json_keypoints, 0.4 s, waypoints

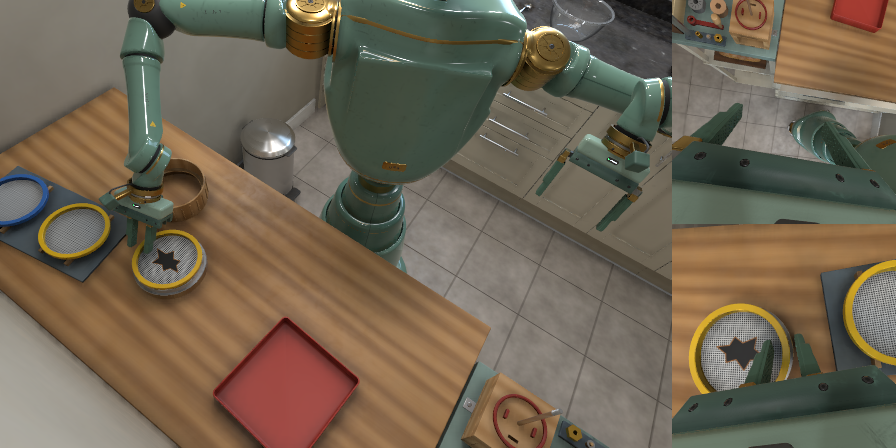R 408 -561 53, 48 -15 -86, -28 -96 1, 30. L 367 288 322, 34 -21 -92, -55 -83 -2, 110. Base. Camera 849 -188 891, -55 6 -83, -7 99 12
{"right": {"points": [350.0, -542.9, 157.0, 414.9, -537.2, 53.1, 400.9, -585.3, 53.8]}, "left": {"points": [326.1, 313.5, 431.7, 331.1, 234.2, 320.7, 403.0, 342.4, 322.7]}, "base": [0.0, 0.0, 0.000]}

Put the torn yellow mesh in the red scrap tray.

{"right": {"points": [349.7, -542.1, 154.9, 410.3, -550.9, 51.2, 404.7, -570.2, 51.5]}, "left": {"points": [326.3, 313.7, 431.6, 331.2, 234.4, 320.6, 403.1, 342.6, 322.6]}}
